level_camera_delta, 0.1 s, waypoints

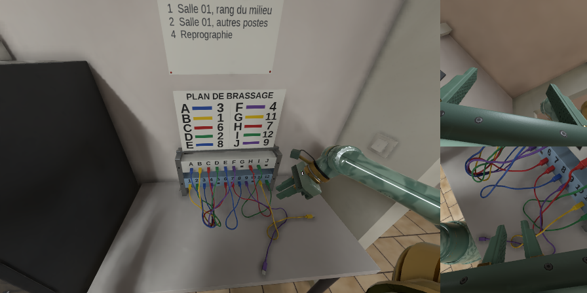R 213 411 355, -57 81 15, 25 -1 97, 24. L -390 165 -78, 13 -99 6, 78 6 -63, 110. Base. Head -25 32. Camera 1467, 0 53 85, 100 0 0

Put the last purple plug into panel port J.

R495511449499465496500 L500500500500501500500 B500500500
